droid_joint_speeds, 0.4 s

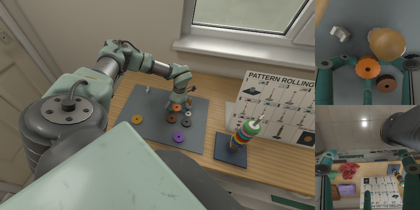R joints -13 128 21 106 -85 102 84, 385 -400 465, 0 0 -100, 0 100 0, 142, tips 0 -82 147, 71 41 147, -71 41 147. L joints 65 52 -96 85 -125 75 -60, 483 355 16, 0 -1 -100, 23 -97 1, 49, tips 0 33 137, 28 -16 136, -28 -15 136. Torso joints 446. Base. Head 48 52. Camera 75 55 694, 40 45 -79, 74 -67 0

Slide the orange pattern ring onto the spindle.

[0.00, 0.00, 0.00, 0.00, 0.00, 0.00, 0.00, 0.00, 0.000, 0.000, 0.000, 0.000, 0.000, 0.000, 0.000, 0.000, 0.000, 0.28, 0.03, 0.01, 0.40, -0.08, 0.39, 0.31, 0.76, 0.000, 0.000, 0.000, 0.000, 0.000, 0.000, 0.000, 0.000, 0.000, 0.000, 0.000, 0.000, 0.000, 0.00, 0.00]
